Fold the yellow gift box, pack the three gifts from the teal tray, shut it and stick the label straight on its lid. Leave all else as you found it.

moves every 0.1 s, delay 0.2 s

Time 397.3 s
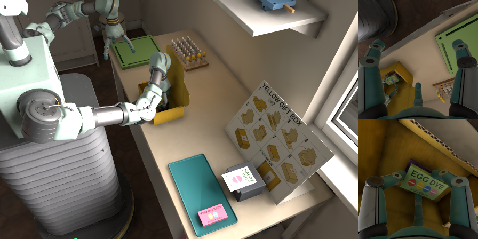C548 R483751504499600500461500592061t500463646i534520646m466520646e466700436 L425713560501600498461503592142t500582647i571459647m429459647e359674575

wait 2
Rt500505499i490496498m510496498
R499499499t500502500i497499500m503499500
Rt500499500i501500500m499500500
Rt500498500i502501500m498501500
Rt500497500i502502500m498502500
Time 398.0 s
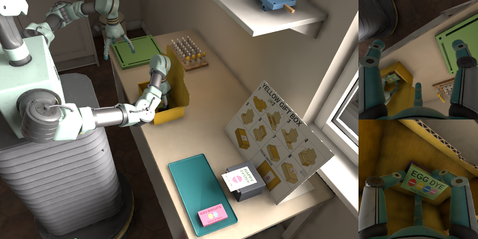C548 R483753504500600500461500592063t500462646i534520647m465520647e466701436 L425713560501600498461503592142t500582647i571459647m429459647e359674575

Rt500496500i503502500m497502500
Rt500488500i510506500m490506500
Rt500485500i512507500m488507500
Ri510505500m491505500
hold
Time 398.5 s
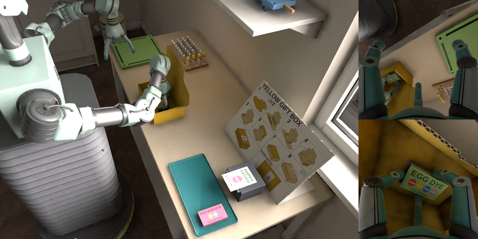C548 R483753504500600500461500592079t500454646i541524647m459524647e466701436 L425713560501600498461503592142t500582647i571459647m429459647e359674575

hold
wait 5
R499497498
R499489498
R499477498
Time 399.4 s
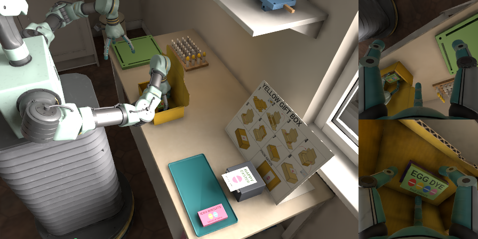C548 R483753504500600500461500592095t500445646i548528647m452528647e466701436 L425713560501600498461503592142t500582647i571459647m429459647e359674575

R499460497
R499449493
R500452485500502500500
R502464474500504500500
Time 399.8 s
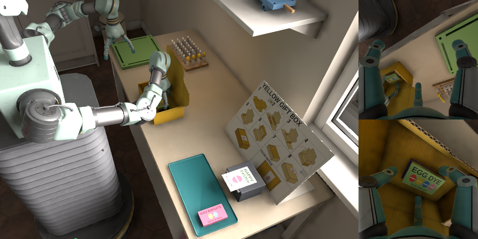C548 R483743504500600500461500592095t500445646i548528647m452528647e470695435 L425713560501600498461503592142t500582647i571459647m429459647e359674575

R506477454500510500500
R512485435500516500500e531493438
R518490418500522500500e530495423
R521494410500525501500e524495415
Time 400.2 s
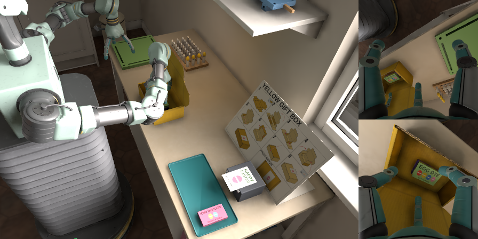C548 R485731492501600500469500595095t500445646i548528647m452528647e481689420 L425713560501600498461503592142t500582647i571459647m429459647e359674575

R522496411500526501500e516494416
R523498416499525501500e508494421
R524499420499524501500e501495426
R525499420499524501500e495495428
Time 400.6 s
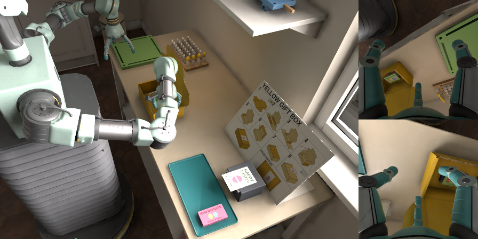C548 R494729461501600501499499600095t500445646i548528647m452528647e489687389 L425713560501600498461503592142t500582647i571459647m429459647e358674575

R527499419500525501500e489496430
R528500418500525500500e484496433
R528501418500526500500e480496437
R527501418499526500500e478495443
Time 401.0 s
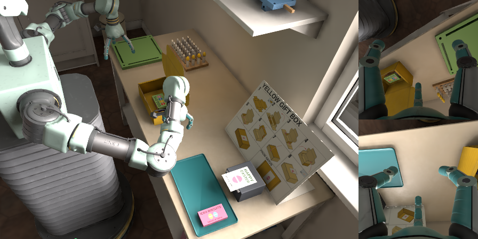C548 R505729432500600501530500595095t500445646i548528647m452528647e486686362 L425713560501600498461503592142t500582647i571459647m429459647e358674575

R527501420499526500500
R527501423500525500500
R526501426500525500500
R524501430500524500500
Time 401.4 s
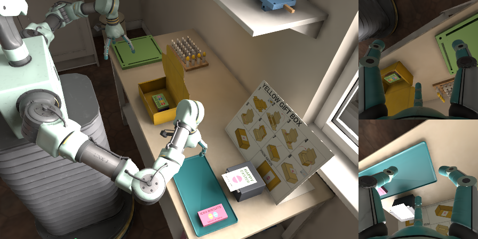C548 R516730402500600500560500580095t500445646i548528647m452528647e479683341 L425713560501600498461503592142t500582647i571459647m429459647e358674575

R522502435499522500500e485496478
R521503440499520499500e488499484
R519506447499518499500
R517509453500516499500
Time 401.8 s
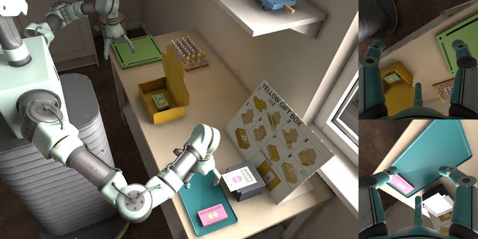C548 R526731377499600500581500559095t500445646i548528647m452528647e472681331 L425713560501600498461502592142t500582647i571459647m429459647e358674575

R515514459500514500500
R513517465500513500500
R508513477
R503506490499504499500
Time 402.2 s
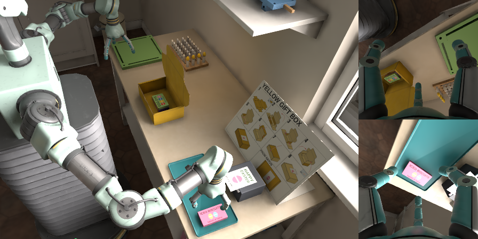C548 R533735360500600501591500541095t500445646i548528647m452528647e470681328 L425713560501600498461502592142t500582647i571459647m429459647e358674575

hold
hold
hold
hold
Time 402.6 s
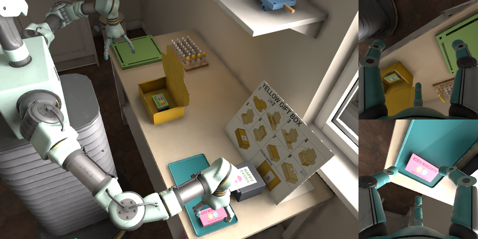C548 R535738356500600500593500535095t500445646i548528647m452528647e470682328 L425713560501600498461502592142t500582647i571459647m429459647e358674575

hold
R499499501
R499499502
hold
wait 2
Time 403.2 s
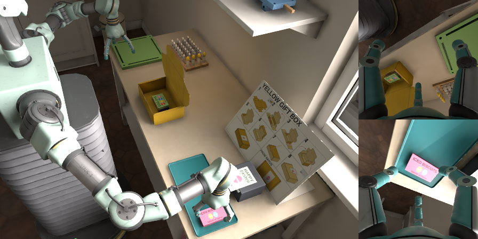C548 R535738356500600500593500536095t500445646i548528647m452528647e470682328 L425713560501600498461502592142t500582647i571459647m429459647e358674575

R498514501t500505501i497498500m503498500
R497529503t500506501i496498500m504498500
R497536503t500505500
R498530502t500504500i496498500m504498500
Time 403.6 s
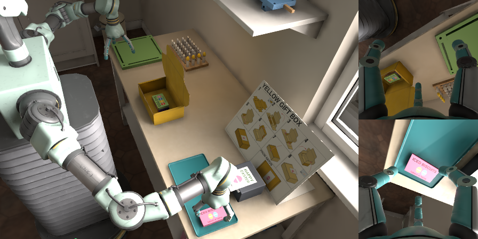C548 R535741357500600500593500536092t500447647i547527647m453527647e470684329 L425713560501600498461502592142t500582647i571459647m429459647e358674575

R498523500t500503500i496498500m504497500
R498519501i496498500
R499514500t500506499i492495499m508495499
R499509500t500501500i498499500m501499500
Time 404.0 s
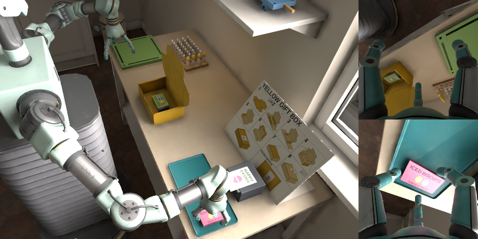C548 R534752357500600500593500536082t500452647i543525647m458524647e469689330 L425713560501600498461502592142t500582647i571459647m429459647e358674575

hold
R499501500t500498500
R499499500
hold
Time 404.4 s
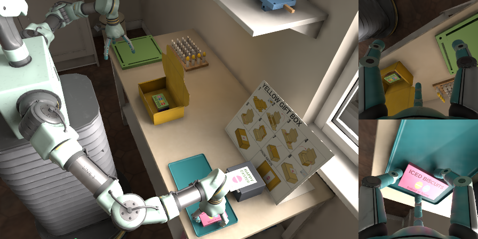C548 R534756357500600500593500536076t500454647i540523647m460523647e469690331 L425713560501600498461502592142t500582647i571459647m429459647e358674575

hold
Rt500505500i496497500m505498500
hold
Rt500505500i495497500
Rt500505500i495498500m504497500
Rt500505500i495498500m504497500
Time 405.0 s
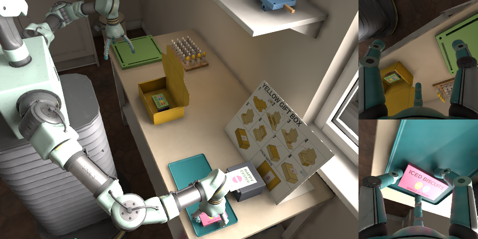C548 R534756358500600500593500536070t500457647i537521647m463521647e469690331 L425713560501600498461502592142t500582647i571459647m429459647e358674575

Rt500505500i495497500m505497500
Rt500502499i497498499m503499499
Rt500505499i492495498m508496498
Rt500509498i487493496m513493496
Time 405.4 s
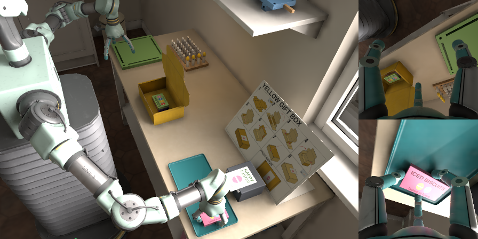C548 R534756358500600500593500536063t500461647i534519647m465520647e469690331 L425713560501600498461502592142t500582647i571459647m429459647e358674575

Rt500510498i486493496m514493496
Rt500509498
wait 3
R499497500
R499495500
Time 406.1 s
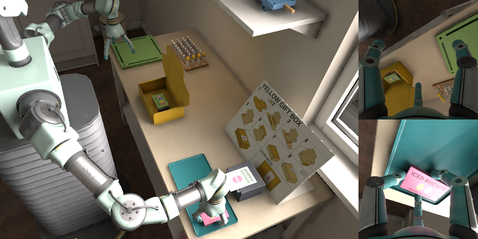C548 R534756357500600500593500536060t500463646i533519646m467519646e469690331 L425713560501600498461502592142t500582647i571459647m429459647e358674575

R499487500
R499477500
R497463506500497500500
R492450517501489500500
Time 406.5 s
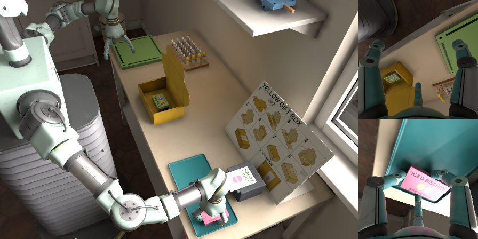C548 R534752358500600500593500536060t500463646i533519646m467519646e469689330 L425713560501600498461502592142t500582647i571459647m429459647e358674575

R487449530500482500500
R483457540500478500500i486494496m513495497
R481472548500476501500
R479483554500476501500
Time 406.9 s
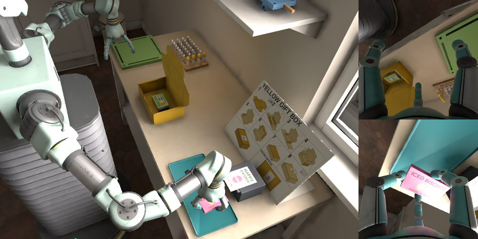C548 R530736367501600500585500552059t500463646i533519646m467519646e471682329 L425713560501600498461502592142t500582647i571459647m429459647e358674575

R478491558500476501500e515507522
R476493563500476500500e517509527
R475494567501476500500e520508533
R473494571501476500500e522507539
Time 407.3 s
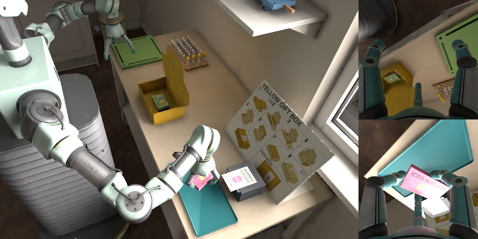C548 R522731388500600500565500576059t500463646i533519646m467519646e475683336 L425713560501600498461502592142t500582647i571459647m429459647e359674575

R472496574500476500500e524507547
R472496577500476500500e524507554
R472496578500476500500e523506559
R472496577501476501500e520506564
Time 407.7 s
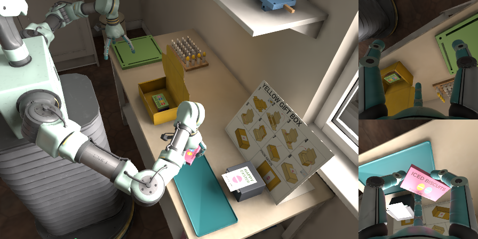C548 R511730415500600500538500592059t500463646i533519646m467519646e483685352 L425713560501600498461502592142t500582647i571459647m429459647e358674575

R472497576501477501500e516506567
R473497575501478500500i486495497m514496497e511505569
R474498573501479500500e506505571
R476498571501480500500e501504570
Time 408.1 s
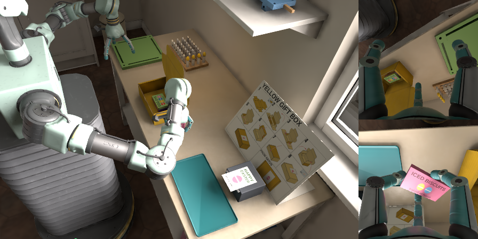C548 R500729443499600500509500600059t500463646i533519646m467519646e489687376 L425713560501600498461502592142t500582647i571459647m429459647e358674575

R477499569501480500500e496505571
R479499570501479499500e490506572
R481500569501479499500e484507573
R483501568501481500500e478506572
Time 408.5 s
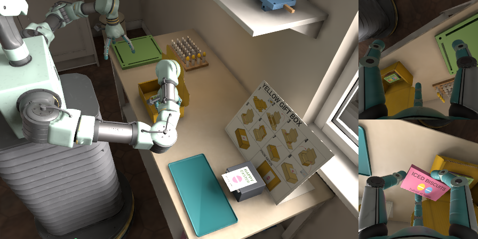C548 R491729470499600500483500598059t500464646i533519647m467520646e487688402 L425713560501600498461502592142t500582647i571459647m429459647e358674575

R486502561500485500500e474506565
R489504552501490500500
R492507541501495499500
R495511532
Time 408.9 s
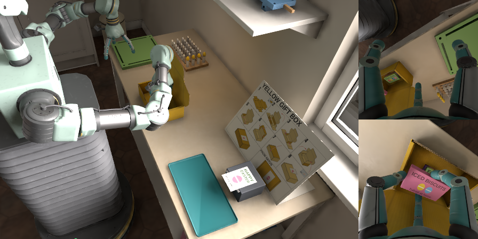C548 R485730494499600499463500593059t500464646i533519647m467520646e478690426 L425713560501600498461503592142t500582647i571459647m429459647e358674575

R497511522
hold
Rt500506498i485495496
R500499498
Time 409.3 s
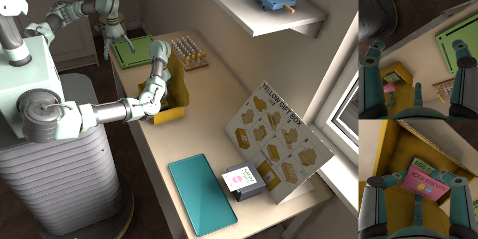C548 R483734504500600500461500592059t500464646i533519647m467520646e471691436 L425713560501600498461503592142t500582647i571459647m429459647e359674575

hold
hold
R499514498
R499529498
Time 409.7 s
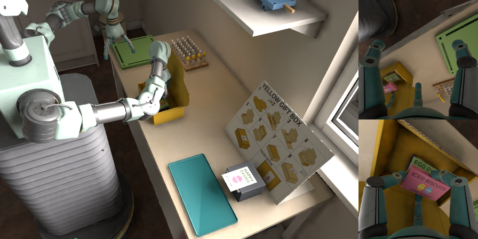C548 R484735504500600500461500592059t500464646i533520647m467520646e471691436 L425713560501600498461503592142t500582647i571459647m429459647e359674575

R498535498
R499527499
R499517499
R499511499
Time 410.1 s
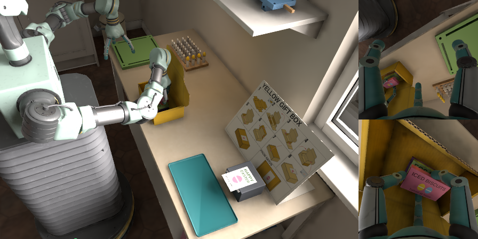C548 R483746504500600500461500592059t500464646i533520647m467520646e468698435 L425713560501600498461503592142t500582647i571459647m429459647e359674575

hold
R499501498
hold
hold
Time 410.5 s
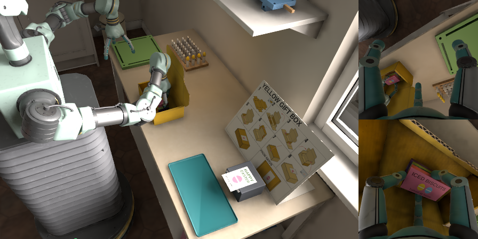C548 R483749504500600500461500592059t500464646i533520647m467520646e467700435 L425713560501600498461503592142t500582647i571459647m429459647e359674575

hold
hold
R499497497
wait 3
Rt500504499i488496497m511497497 L504499499497499499500t500495500i497502500m504502500
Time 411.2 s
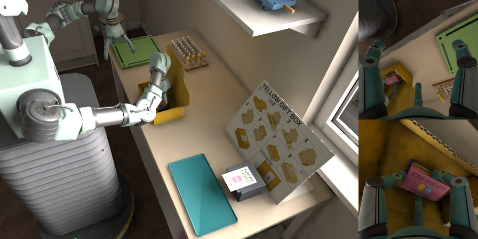C548 R483749503500600500461500592059t500464646i533520647m467520646e467700435 L425713560501600498461503592142t500582647i571459647m429459647e359674575

R500499498t500501500i496499499m504499499 L509499499494499497500t500488500i490506500m510506500
Rt500499500i501500500m499500500 L513500498492498496500t500488500i490506500m510506500
Rt500498500i502501500m498501500 L513500498492498496500t500490500i491505500m509505500
Rt500497500i503502500m497502500 L513500498492498496500t500493500i491505500m509505500
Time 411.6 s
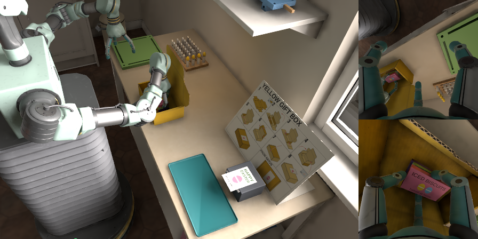C548 R484749503500600500461500592061t500463646i534520647m466520646e467700435 L428714560504600492460509591128t500572647i562464647m438464647e359676575

R499497499t500496500i503502500m497502500 L513500498492499496500t500495500i491505500m509505500
R498490499t500488500i510506500m490506500 L513500498492499496500t500495500i491505500m509505500
R498481498t500488501i509505500m491505500 L513500498492498496500t500494500i491505500m509505500
R499467496e507485502 L513500498492498496500t500493500i491505500m510506500
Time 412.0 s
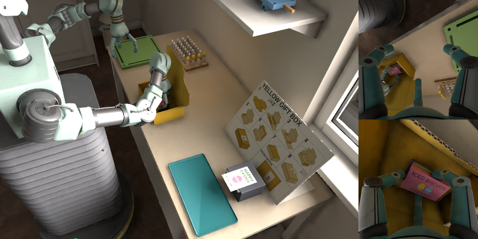C548 R484748503500600500461500592071t500458646i538522647m462523646e468699435 L433714560509598481459521589107t500564647i552470647m448470647e361678574

R499456491m497501500 L513500498492498496500t500492500i491506500m510506500
R499450481501500501500i501500500 L513499498492498496500t500492500i490506500m510506500
R500452469503500501500 L513500498492498497500t500492500i490506500m509505500
R503458453507501503500 L513500498492498496500t500492500i496502500m504503500
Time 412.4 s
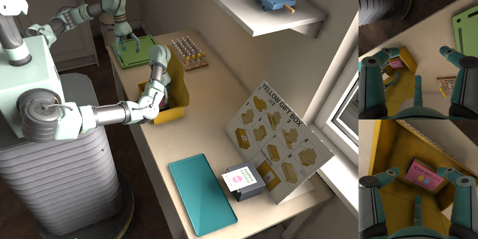C548 R483734501500600501461499592087t500449647i545526647m455526646e473693432 L439715559515595471458532585085t500555647i542476647m459476647e363681574

R506464442510502504500e530493434 L513500498492498496500t500492500i496502500m504502500
R514473436511503505500e523503428 L512500498492499496500t500490500
R522480437512502505500e513510431 L510500498493499497500t500493499i487507497m512507497
R534486439513502505500e505515435 L506499499t500497500i498501500m501501500
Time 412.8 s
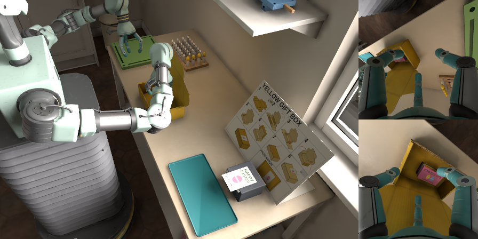C548 R486721482496599512463488592088t500449647i545526647m455526647e485689410 L444715559520590462458543580069t500545647i536479647m464479647e366684573

R544489440513502505500e499516441 Lt500493498i492504498m507504498
R550493442513503505500e496515450 Lt500499500i505497501m495497501
R551495444512503504500e494513459 Lt500499500
R549497447511502504500e494510469
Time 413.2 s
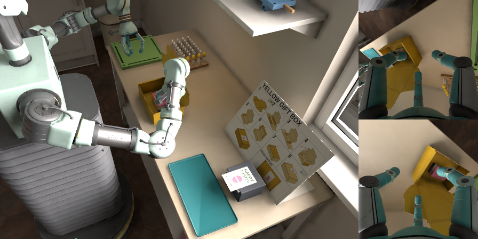C548 R499717464491596526467472590088t500449647i545526647m455526647e487693392 L446715559522588459458547578056t500539646i530483646m470483646e367685572

R545500451509502503500
R542503455508502503500 Li501500500
R538504459507502502500
R525503472
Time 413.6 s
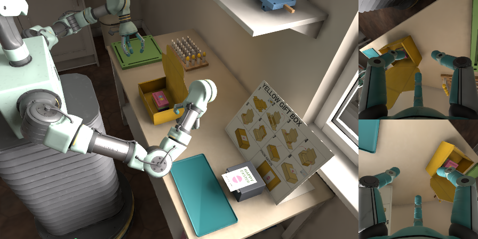C548 R520716444486590541472457586088t500449647i545526647m455526647e485697376 L446715559522589459458547578063t500540647i534480647m466480647e366685572

hold
R501500497500500499500
hold
hold
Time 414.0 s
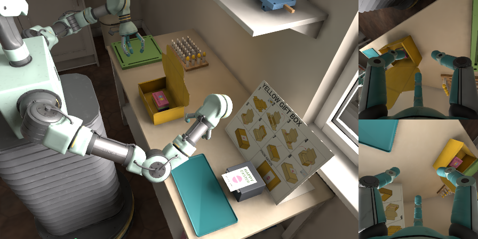C548 R527718437485588544473453584088t500449647i545526647m455526647e485696373 L446715559522589459458546578063t500540647i535480647m465480647e366685572

hold
hold
R500499500
L500498498
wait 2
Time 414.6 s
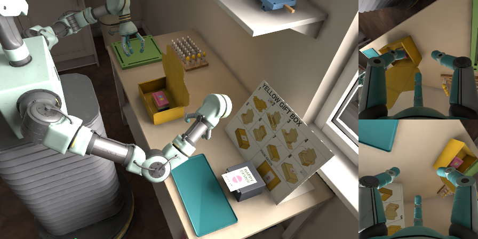C548 R527718438486589544473454584088t500449647i545526647m455526647e485697374 L446715559522589459458546578063t500540647i535480647m465480647e366685572

L499499498
hold
hold
B500504500
B500515499
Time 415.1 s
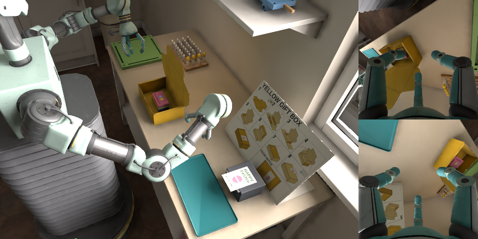C548 R527718438486589544473454584088t500449647i545526647m455526647e485697374 L446715558522589459458547578063t500540647i535480647m465480647e367685572

B500530499
B500542499
B500548499
B500546498
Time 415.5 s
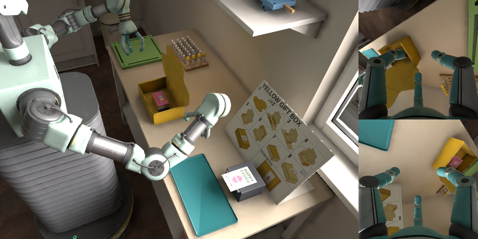C548 R525718444486588545473453584088t500449647i545526647m455526647e480697384 L443715565522589460458546579063t500540647i535480647m465480647e362685582

B500536498
B500521499
hold
hold
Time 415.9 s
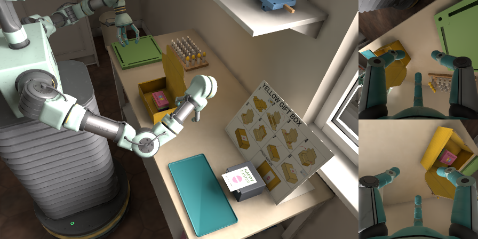C548 R516717463486589543473454585088t500449647i545526647m455526647e474697398 L436716584522588458459547578063t500540647i535480647m465480647e357685597

R500499497
L498499502
hold
hold
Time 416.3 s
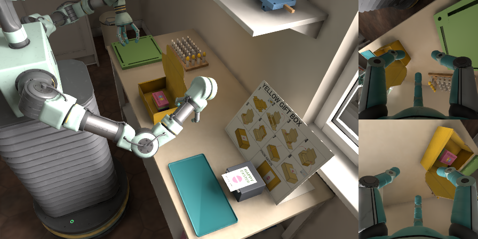C548 R517718460486588545474453584088t500449647i545526647m455526647e474697397 L437715581521589459459546579063t500540647i535480647m465480647e357685597

hold
hold
hold
Rt500507500i493496500m507496500 L529499485
